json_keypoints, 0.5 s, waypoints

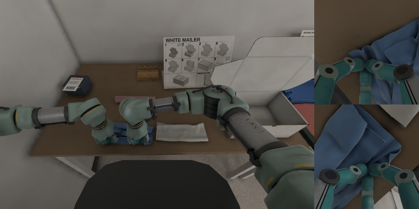R 394 86 15, 2 0 -100, -100 -10 -2, 5, tips 0 -8 146, 8 7 146, -9 7 146. L 394 226 15, 5 0 -100, 99 10 5, 5, tips 0 7 146, 9 -7 146, -10 -7 146. Base. Head 0 50. Camera 102 2 624, 64 0 -77, 0 -100 0
{"right": {"points": [391.8, 85.6, 135.3, 406.0, 86.9, 15.5, 381.5, 84.6, 15.1], "thumb": [0.0, -8.0, 145.8], "index": [8.4, 7.4, 146.3], "middle": [-9.4, 7.0, 146.0]}, "left": {"points": [388.5, 225.7, 135.2, 406.4, 227.2, 15.9, 382.0, 224.8, 14.7], "thumb": [0.0, 7.5, 145.5], "index": [9.3, -6.7, 146.1], "middle": [-9.6, -7.3, 146.0]}, "base": [0.0, 0.0, 0.000], "head": [0.001, 0.872]}

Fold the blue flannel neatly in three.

{"right": {"points": [390.9, 84.3, 151.3, 404.6, 84.1, 31.7, 384.7, 84.0, 31.0], "thumb": [0.0, -1.2, 142.5], "index": [10.5, 6.0, 146.2], "middle": [-10.1, 5.7, 146.3]}, "left": {"points": [390.8, 227.1, 151.7, 405.0, 226.9, 32.1, 385.0, 226.7, 31.4], "thumb": [0.0, 1.0, 142.2], "index": [10.3, -5.7, 146.7], "middle": [-10.4, -5.8, 146.3]}, "base": [0.0, -0.1, 0.000]}
